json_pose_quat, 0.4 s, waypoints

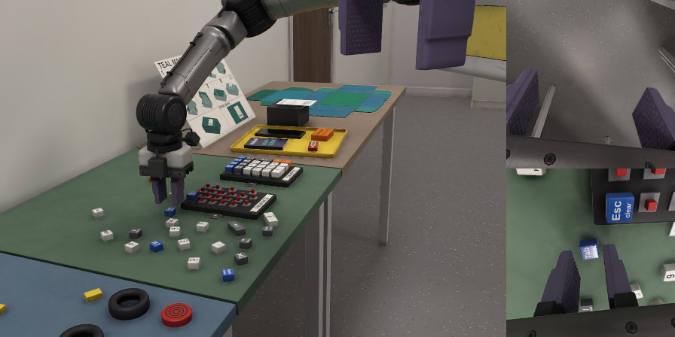R 468 -431 802, 0 0 -100, -79 61 0, 26. L 402 200 1155, 0 0 -100, 0 -100 0, 94. Camera 677 563 1207, -35 -88 -33, -92 38 -4
{"right": {"position": [0.468, -0.431, 0.802], "rotation": [0.000, 0.439, -0.898, 0.001], "gripper": 0.026}, "left": {"position": [0.402, 0.200, 1.155], "rotation": [0.000, -1.000, 0.000, 0.000], "gripper": 0.094}}

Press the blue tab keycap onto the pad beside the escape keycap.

{"right": {"position": [0.468, -0.430, 0.790], "rotation": [0.000, 0.441, -0.898, 0.001]}}
